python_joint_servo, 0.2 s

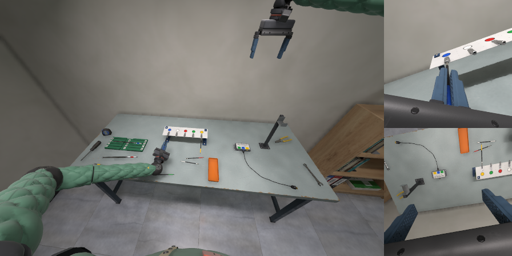R joints 124 47 -107 92 -67 97 -136, 800 -297 741, 0 0 -100, 0 100 0, 110. L joints 45 47 -93 95 -63 -62 -84, 799 242 122, 99 -11 8, -5 -84 -54, 5. Torso joints 915. Camera 148 3 881, 74 3 -67, 4 -100 0
right.servo_j([2.162, 0.816, -1.866, 1.611, -1.174, 1.698, -2.379])
right.gripper.move(0.110)
left.servo_j([0.790, 0.818, -1.628, 1.660, -1.098, -1.087, -1.474])
left.gripper.move(0.005)
torso.move(0.915)

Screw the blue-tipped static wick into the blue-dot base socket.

right.servo_j([2.163, 0.815, -1.866, 1.610, -1.173, 1.700, -2.379])
left.servo_j([0.864, 0.828, -1.720, 1.672, -1.054, -1.074, -1.976])
left.gripper.move(0.000)
torso.move(0.914)
